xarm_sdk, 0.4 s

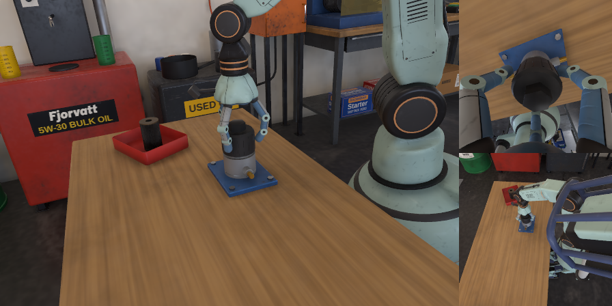R 277 -172 102, 0 0 -100, -80 -60 0, 79, tips 0 -49 147, 42 24 147, -38 23 147. Base. Camera 575 506 427, -33 -83 -44, -91 41 -8
arm.set_servo_cartesian([277.0, -172.5, 102.1, 180.0, -0.3, -52.9])
arm.set_gripper_position(471)
arm.move_thumb(0.0, -49.4, 146.6)
arm.move_index(41.6, 24.0, 146.9)
arm.move_middle(-38.2, 23.2, 146.6)
base.move(0.0, 0.0, 0.0)

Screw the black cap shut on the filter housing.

arm.set_servo_cartesian([277.0, -172.4, 102.1, 179.6, 0.0, -1.5])
arm.set_gripper_position(504)
arm.move_thumb(0.0, -50.2, 146.6)
arm.move_index(43.0, 24.7, 146.4)
arm.move_middle(-43.9, 25.9, 145.9)
base.move(-0.1, 0.0, 0.0)
